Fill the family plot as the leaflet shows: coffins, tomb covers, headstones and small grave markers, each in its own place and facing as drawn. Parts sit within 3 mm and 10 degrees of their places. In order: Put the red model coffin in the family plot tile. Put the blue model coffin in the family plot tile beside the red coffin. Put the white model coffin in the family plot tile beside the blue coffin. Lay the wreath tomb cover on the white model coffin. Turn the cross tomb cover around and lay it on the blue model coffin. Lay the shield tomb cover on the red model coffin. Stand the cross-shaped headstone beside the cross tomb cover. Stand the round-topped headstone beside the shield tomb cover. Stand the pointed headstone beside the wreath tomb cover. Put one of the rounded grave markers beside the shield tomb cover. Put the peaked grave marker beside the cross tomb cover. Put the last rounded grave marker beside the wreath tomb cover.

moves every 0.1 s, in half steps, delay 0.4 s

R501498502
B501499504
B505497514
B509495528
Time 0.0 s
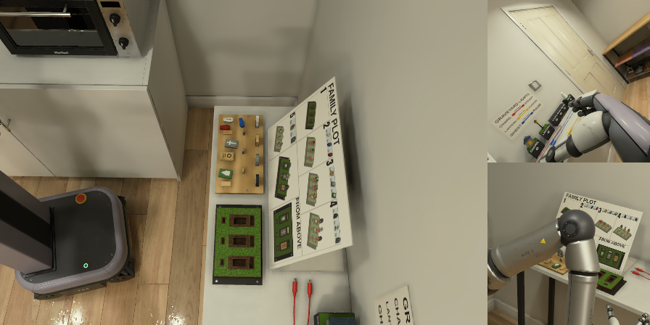C564 R393712248595493530530507405081t513490603i518589604m503590605r489590602e369650279

B514493541
B518491553
B522489563
B524488571
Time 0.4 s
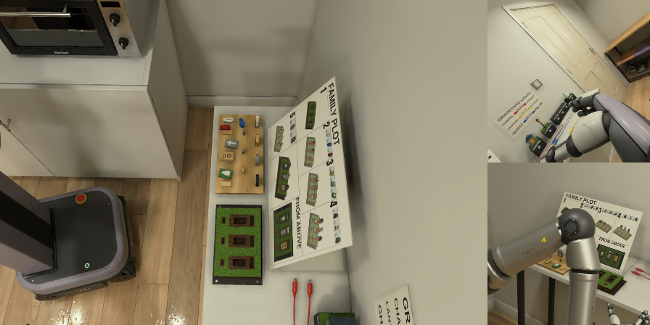C564 R397711250594493532533507406081t513490603i518589604m503590605r489590602e371650280

B526487575
B526487577
B526487576
B525488573
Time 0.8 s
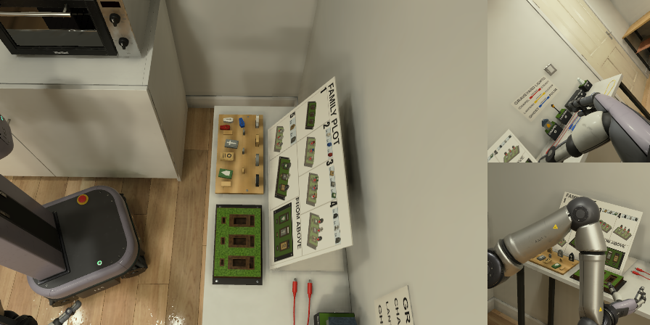C564 R424712263588493547548507412081t513490603i518589604m503590605r489590602e391650288

B523488566
B519490557
B515492545
B511494533
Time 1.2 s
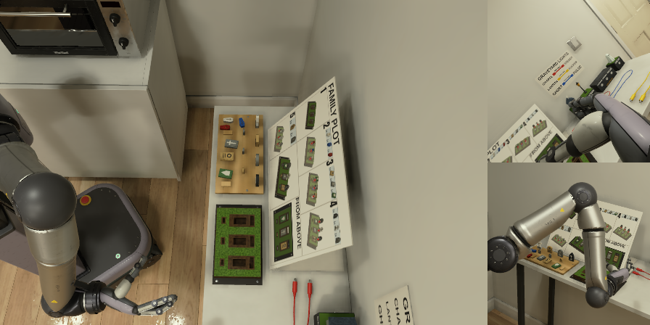C564 R455712288575493565566507425081t513490603i518589604m503590605r489590602e418650304

B506497519
hold
hold
hold
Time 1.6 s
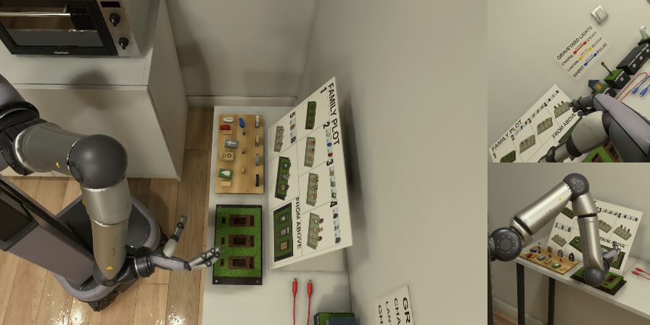C564 R474712309564493576577507436081t513490603i518589604m503590605r489590602e436650321

R498500501
hold
hold
hold
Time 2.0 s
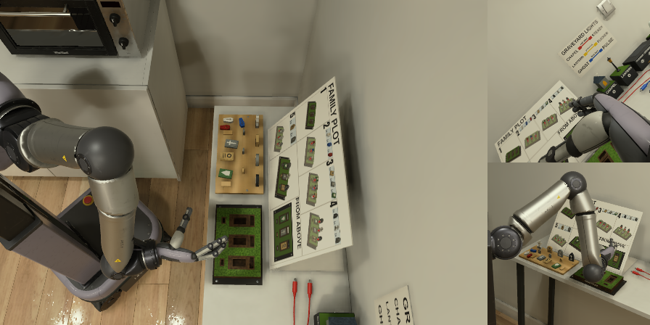C564 R476712312563493578578507438081t513490603i518589604m503590605r489590602e439650325

hold
Ri499500500m500496500r500499500
Ri498500500m500476497r500485501
Ri496500500m501455480r501459492
Ri496500500m502456466r502448467
Rm501474463r502464457
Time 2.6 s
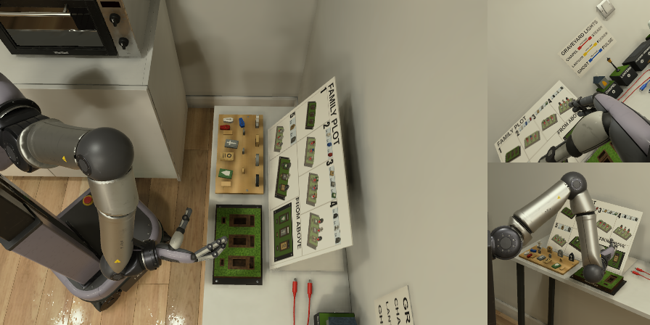C564 R476712312563493578578507438081t513490603i518589604m503590605r489590602e439650325

Rr502486467
hold
Rm500500497r500499494
R500498504t500503501i500497501r500500496
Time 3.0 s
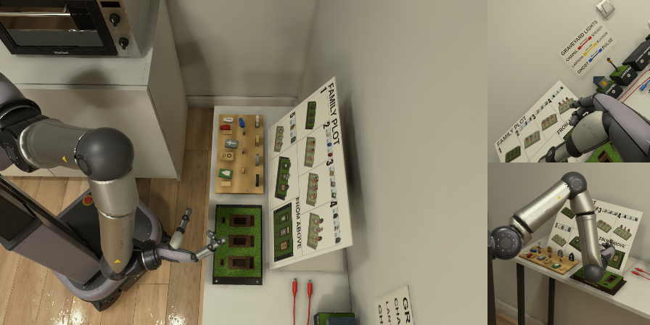C564 R476712312563493578578507438065t513490603i514589604m504545586r490547592e439650325

R501504515501498497500t500511501i500488501m500500499
R502510535504494496500t500511501i500488501
R504520561507490492500t500512500i500490499
R506528587512486489500t500511500i500490500
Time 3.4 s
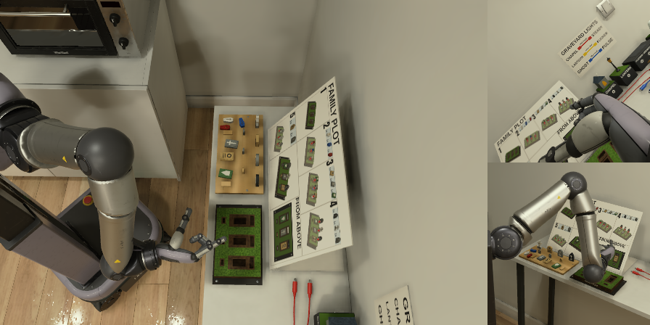C564 R476712312563493578578507438060t513489603i513588604m505537563r492533558e439650325

R509536610512482489500t500512500i500494500
R510542625512478489500t500505500i500495500
R511544636507476492500t500503500i500496500
R511546640500474496500t500502500
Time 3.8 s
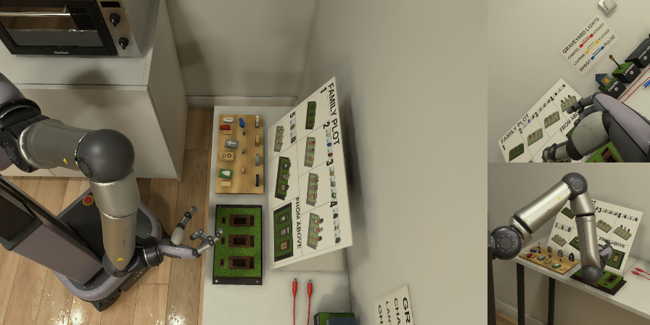C564 R476713316561491579579507440041t513502605i513574605m505537562r492533556e439651324

R511544642491474500500t500507499i500492499r500500499
R511544640482472505500t500501500i499500500r499500500
R511542636471474508500t499500500
R509540628463474512500t500499500i500503500e516492546
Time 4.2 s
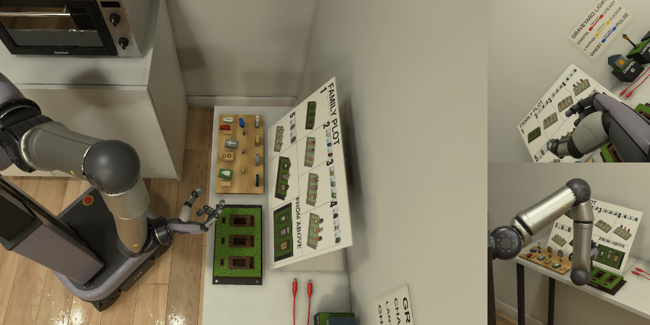C564 R478719333552482584585506448028t513511605i513567605m505537562r492533556e441656321

R508536617457476513500e515478560
R507534606455478514500r501500500
R506530596453480513500
R506528587453482513500
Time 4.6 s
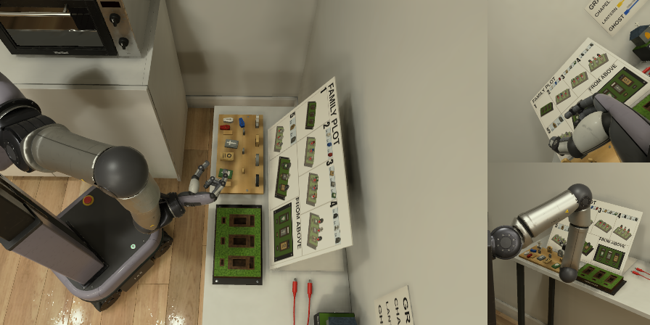C564 R479726355540488591592504460024t513514604i512564605m505537562r491533555e443660322

R504526579452482511500
R504528574452484511500
R504528570451484509500
R505530567451486509500
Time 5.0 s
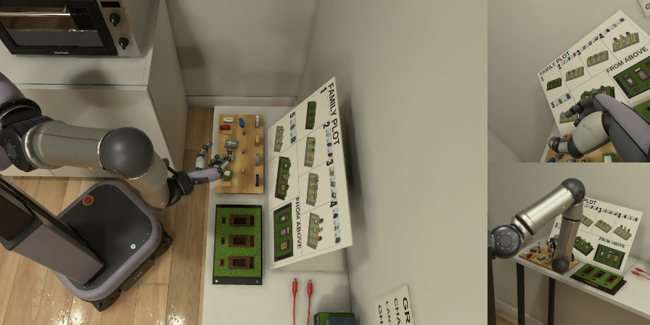C564 R481733372529511595596502471024t513514604i513565605m505537562r492534556e445657330

R504530565450486507500
R504532561450486507500
R502536557449488506500
R501540551449488506500
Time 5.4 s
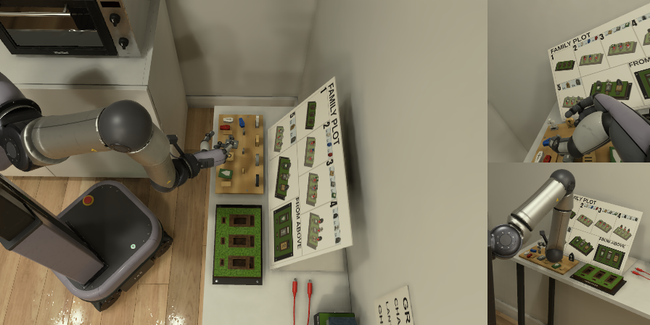C564 R481738383519536591598501479024t513514604i513565605m505537562r492534556e445651341

R500544545451488505500
R501548538455490505500
R500548531468492503500
R499548525479496502500
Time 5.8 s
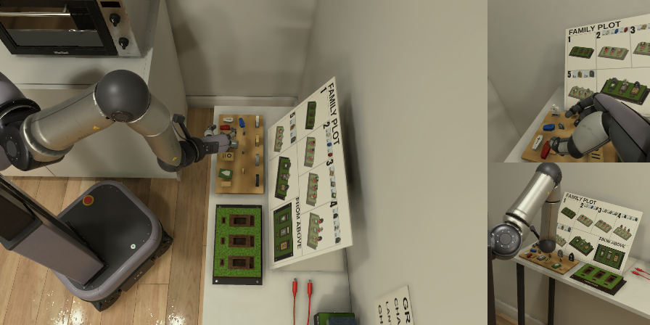C564 R482744392511560580599501486024t513514604i513565605m505537562r492534556e443647354

R499536516
hold
R497508504
hold
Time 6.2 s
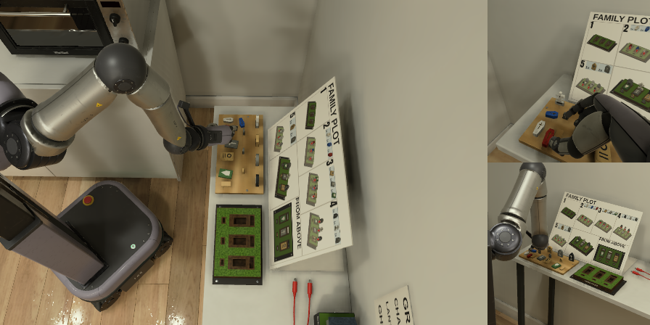C564 R482751398505577564600500491024t513514604i513565605m505537562r492534556e440648368

hold
hold
hold
hold
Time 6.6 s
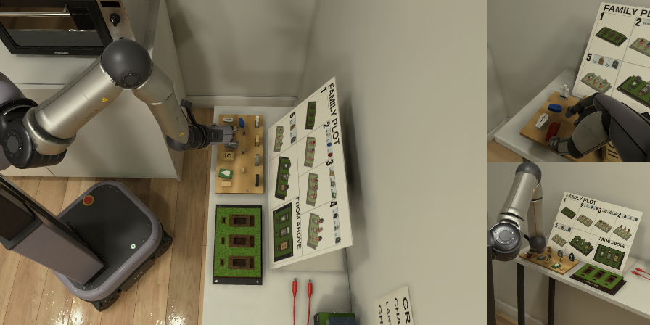C564 R483756400504580560600500492024t513514604i513565605m505537562r492534556e441651372

hold
R498496501
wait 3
R497508508502494499500
R498518514502490499500
R498524519
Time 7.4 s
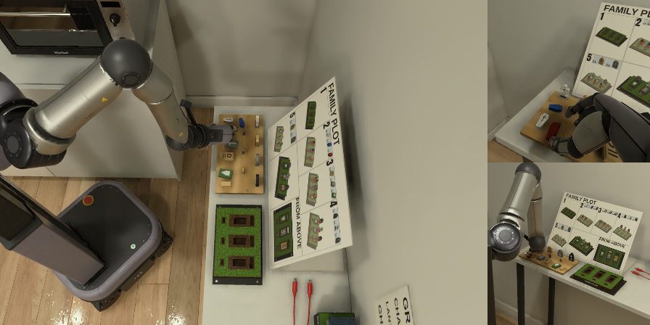C564 R482756400505580560600500492024t513514604i513565605m505537562r492534556e441651373

R500524518502494499500
R498518514
R498512510t500504500i500496500
R498506505498500501500t500505500
R497502504496500500500i500496500
